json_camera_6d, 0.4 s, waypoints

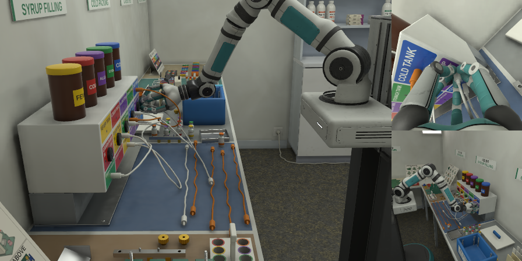R -204 -101 1512, -96 28 1, 28 96 1, 11, tips 0 -12 144, 12 -4 145, 10 9 145, -8 12 145, -12 -5 145. Base. Camera 1375, -2 -94 -33
{"arm": {"position": [-0.204, -0.101, 1.512], "rotation": [0.006, -0.013, 1.000, 0.275, 0.961, 0.011], "gripper": 0.011, "thumb": [0.000, -0.012, 0.144], "index": [0.012, -0.004, 0.145], "middle": [0.010, 0.009, 0.145], "ring": [-0.008, 0.012, 0.145], "little": [-0.012, -0.005, 0.145]}, "base": [0.000, 0.000, 0.000]}

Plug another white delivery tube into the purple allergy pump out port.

{"arm": {"position": [-0.188, -0.104, 1.509], "rotation": [0.003, -0.014, 1.000, 0.272, 0.962, 0.013], "gripper": 0.037, "thumb": [0.000, -0.027, 0.147], "index": [0.024, -0.008, 0.147], "middle": [0.015, 0.020, 0.147], "ring": [-0.014, 0.020, 0.147], "little": [-0.027, -0.008, 0.147]}, "base": [-0.001, 0.000, -0.001]}
